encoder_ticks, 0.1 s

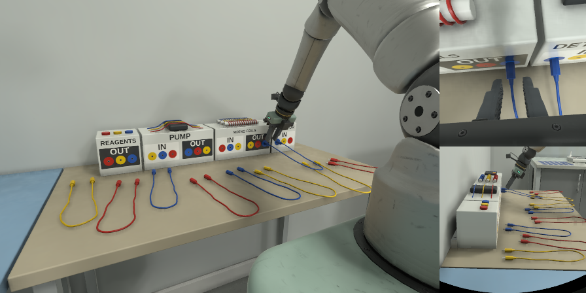R joints 27 51 0 79 29 26 -49, 701 -283 862, 49 -1 -87, -2 -100 0, 25. Torso joints 498. Camera -57 323 1072, 87 -42 -25, -44 -90 1
2358,2627,2053,2949,2374,2341,1488,25,498

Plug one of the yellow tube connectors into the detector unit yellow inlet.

2398,2572,2063,3033,2407,2322,1430,25,498
